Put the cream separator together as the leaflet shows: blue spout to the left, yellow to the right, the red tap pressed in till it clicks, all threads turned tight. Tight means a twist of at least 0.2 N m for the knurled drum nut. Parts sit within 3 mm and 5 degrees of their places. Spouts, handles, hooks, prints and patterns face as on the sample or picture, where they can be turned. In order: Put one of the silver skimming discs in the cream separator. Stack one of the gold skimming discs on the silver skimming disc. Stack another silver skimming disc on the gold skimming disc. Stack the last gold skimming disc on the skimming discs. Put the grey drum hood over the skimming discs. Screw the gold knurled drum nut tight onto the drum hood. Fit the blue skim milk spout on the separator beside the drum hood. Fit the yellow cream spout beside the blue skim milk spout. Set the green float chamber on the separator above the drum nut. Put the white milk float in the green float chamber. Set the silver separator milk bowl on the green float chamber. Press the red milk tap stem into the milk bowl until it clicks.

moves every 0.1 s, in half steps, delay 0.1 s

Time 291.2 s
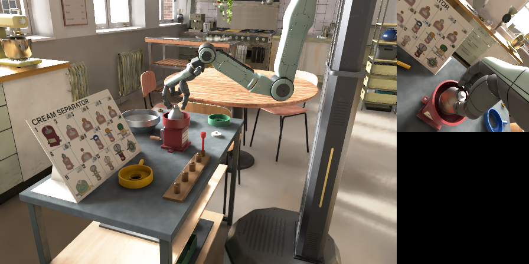C522 R478596571499600502403498525042t519525648i531586650m508586650r486549576e587575570

R487464552498506501500t501501500m500499499r500500504
R479476576500508500500t501502500
R475488593499508498500t501506500i500498500m500497500r500500499
R473496600499510498500t500501500i500499500m500499500r500499500
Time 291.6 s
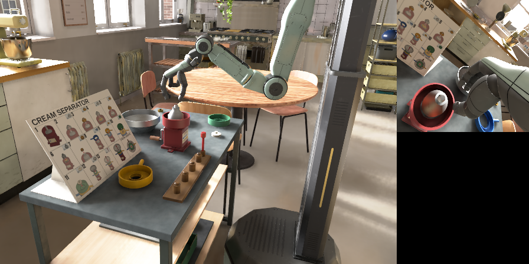C522 R474591583499600501404499529040t520527648i531586650m508585649r486549580e582575571

R474500601500510500500t500501500i500499500r500499500
R474502601501510502500t499499500m500501500r500500501
R474504601503510501500
R473506600503510501500
